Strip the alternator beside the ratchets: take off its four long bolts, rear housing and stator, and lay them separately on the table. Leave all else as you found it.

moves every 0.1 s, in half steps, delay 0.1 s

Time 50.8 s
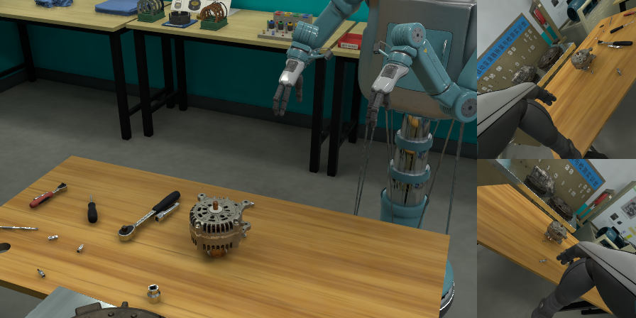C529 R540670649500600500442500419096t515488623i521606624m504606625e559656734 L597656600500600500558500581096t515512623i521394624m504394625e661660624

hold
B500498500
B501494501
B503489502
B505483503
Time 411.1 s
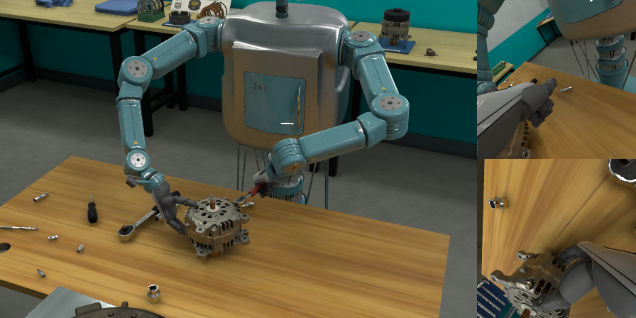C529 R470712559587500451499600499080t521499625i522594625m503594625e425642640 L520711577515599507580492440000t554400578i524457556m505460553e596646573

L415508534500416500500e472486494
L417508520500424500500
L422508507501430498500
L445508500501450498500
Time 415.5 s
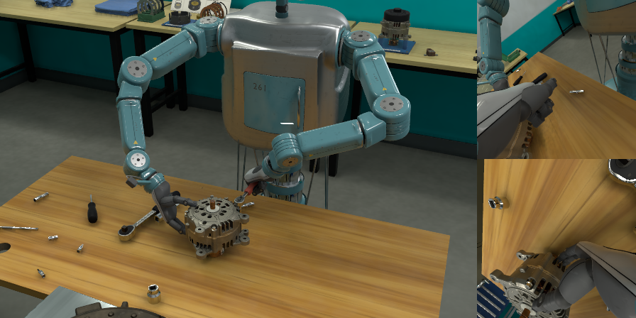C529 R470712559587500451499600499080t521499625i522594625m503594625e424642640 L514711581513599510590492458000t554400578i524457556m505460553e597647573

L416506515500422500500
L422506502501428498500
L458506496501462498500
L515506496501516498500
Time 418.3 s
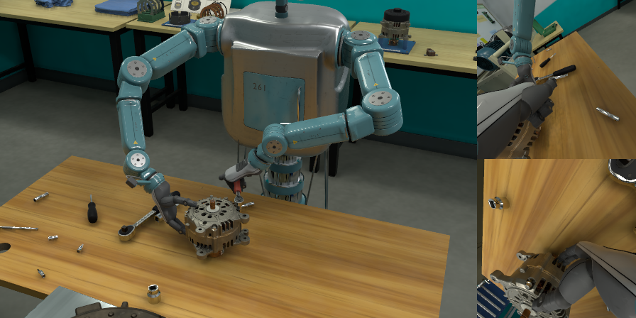C529 R470712559587500451499600499080t521499625i522594625m503594625e425642640 L504712584508599513599493493000t554400578i524457556m505460553e591642571

L583502467505586498500e525532509
L587502449505596498500e501530507
L584500430508604497500e469514501
L570502417508606497500e431500497
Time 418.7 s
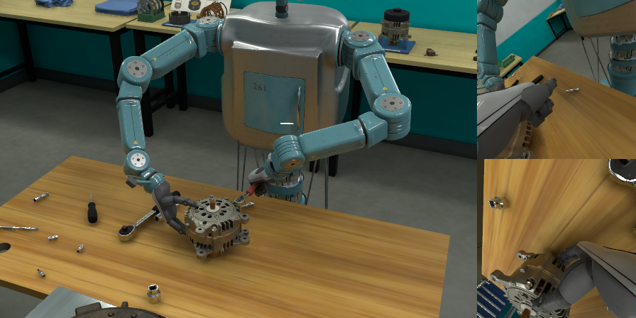C529 R470712559587500451499600499080t521499625i522594625m503594625e424642640 L521711576514599506576493436000t554400578i524457556m505460553e598646573

L551502416508598497500e409494498
L533500421506584496500e395486503
L518500440504562495500e409490507
L507500470502532496500e445496506
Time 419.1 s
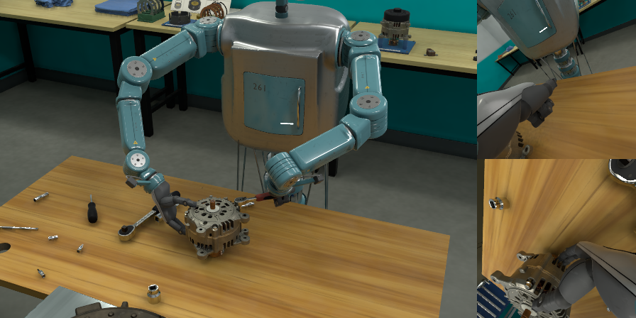C529 R470712559587500451499600499080t521499625i522594625m503594625e425642640 L531711559516599499522495403000t554400578i524457556m505460553e583645572

Le477500503
Rt504556489
L502502501
L501502503503498499500
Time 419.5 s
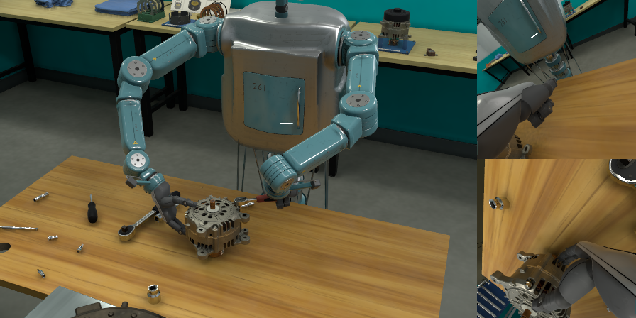C529 R470712559587500451499600499080t521499625i522594625m503594625e425642640 L531711557517599497514495401000t554400578i524457556m505460553e577644573

L496502523501478498500
L488502552499450497500
L470504576498424499500e584504494
L451504585498408499500e578502498
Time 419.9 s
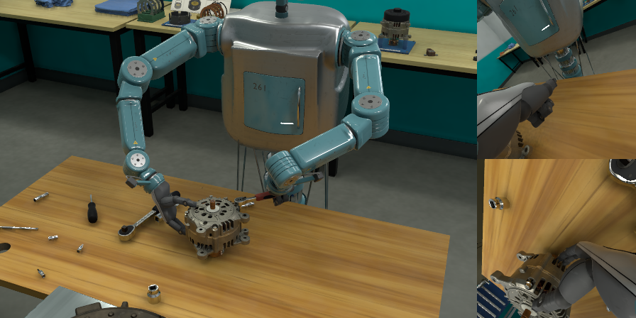C529 R470712559587500451499600499080t521499625i522594625m503594625e425642640 L530711564517599500538494408000t554400578i524457556m505460553e584645572

L433502582501400498500e556500501
L421506570501400498500e526498501
L413506551501406498500e497490497
L417506533501416498500e474486495
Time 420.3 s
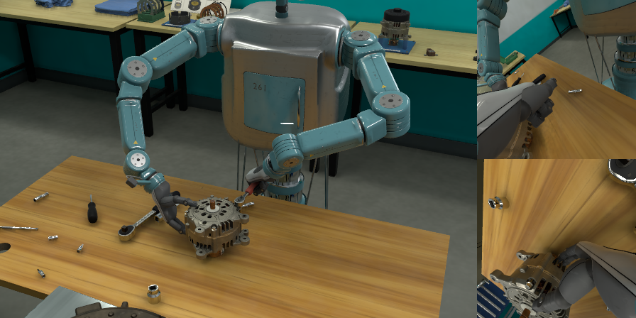C529 R470712559587500451499600499080t520499625i522594625m503594625e425642640 L515711580513599509589492455000t554400578i524457556m505460553e597644572

L420508517500424500500e456486496
L425508506500430500500
L444508499501448498500
L496508498501498498500
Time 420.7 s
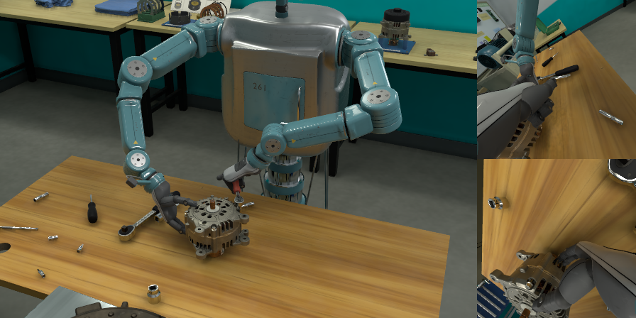C529 R470712559587500451499600499080t520499625i522594625m503594625e425642640 L499711584506599514599493507000t554400578i524457556m505460553e590641571

L547506497502546496500
L575506490503570497500
L576504482505576498500e539528506
L580504468505584498500
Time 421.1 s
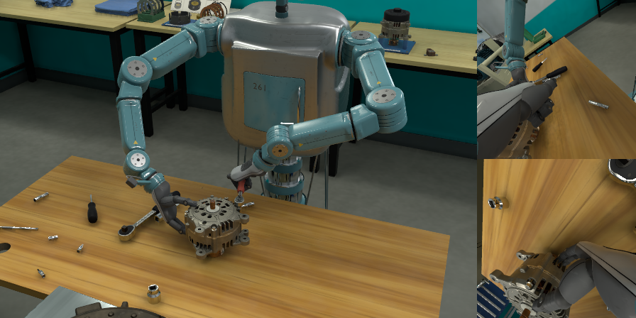C529 R470712559587500451499600499080t520499625i522594625m503594625e425642640 L508711583510599511597492478000t554400578i524457556m505460553e593641571

Rt505556490 L587504449505596498500
L583504432505602498500
Rt506556490 L569504419506604496500
Rt506556489 L551502416506598496500
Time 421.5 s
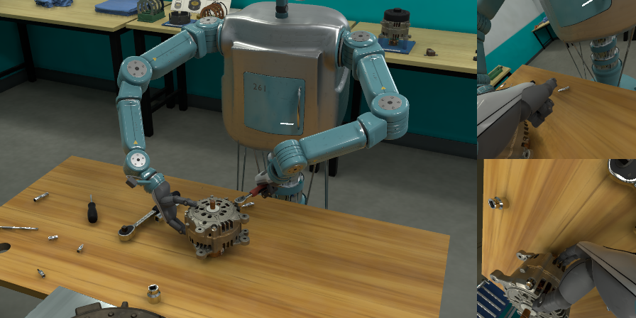C529 R470712559587500451499600499080t520499625i522594625m503594625e424642640 L525711572515599504563494423000t554400578i524457556m505460553e596646572

L532502418506586496500
Rt505556489 L515504452503550497500
L499502508500494496500e498494499
L482502555498446495500e557498495
